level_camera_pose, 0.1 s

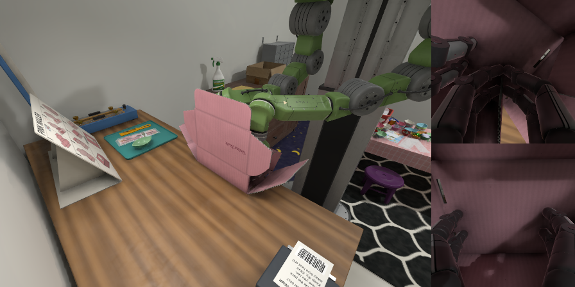R 37 491 645, 0 100 -1, 71 0 -70, 119, tips 18 -67 146, 18 67 147, -18 67 147, -18 -67 146. L 126 484 546, -7 99 -8, 96 4 -28, 0, tips 18 6 146, 18 -6 146, -18 -9 146, -18 6 146. Base. Camera 1287, 0 54 84, 100 1 0
R509623411500600499571500430119t500500500i500500500m500500500r500500500 L532621387493599492596504472000t500500500i500500500m500500500r500500500 B500500500

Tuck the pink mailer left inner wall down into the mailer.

R510627412500600500571500430103t501501500i500494502m500500499 L531621386494599492596504472000t500475484i500534475m500535477r500466476
